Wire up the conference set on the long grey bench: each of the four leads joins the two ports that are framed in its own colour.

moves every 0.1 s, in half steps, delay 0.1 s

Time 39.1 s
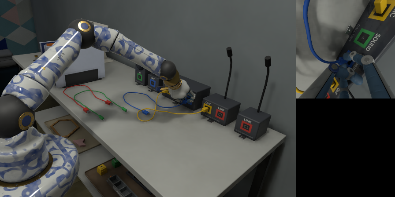C526 R549616489544574551556433548022t500528602i512493640m485501644e448536447

hold
R504502509
hold
hold
R501498513
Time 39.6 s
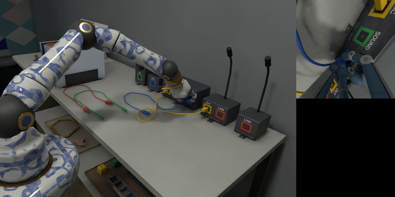C526 R550615490544574551556433548023t500528602i512491640m484499643e449537447

R500496514
hold
hold
R502508511
R502514511
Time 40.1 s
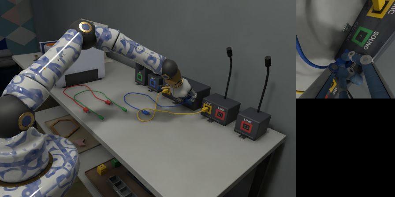C526 R550615490544574551556433548023t500528602i511491640m484498643e448537447

R501514513
R502508511
R502494508
R501488510
R501490510
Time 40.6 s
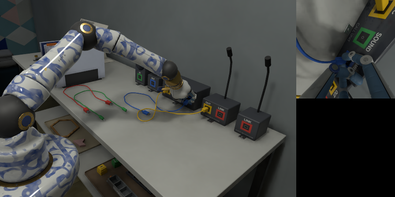C526 R550616491544574551556433548023t500528602i511492640m484499643e449537447

hold
R502506508
R502512508
R502510508
hold
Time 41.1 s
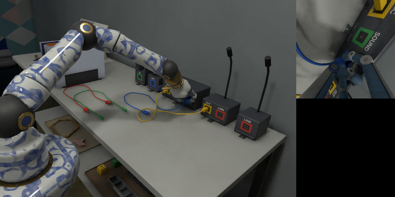C526 R551616491544574551556433548023t500528602i511492640m484498643e449537447

R502500508
R501496510e497506505
hold
hold
R502500508
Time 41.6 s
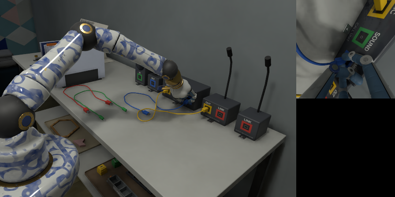C526 R551616491544574551556433548023t500528602i511492640m484498643e449538447

hold
hold
R497502505
R492502502
R493502500
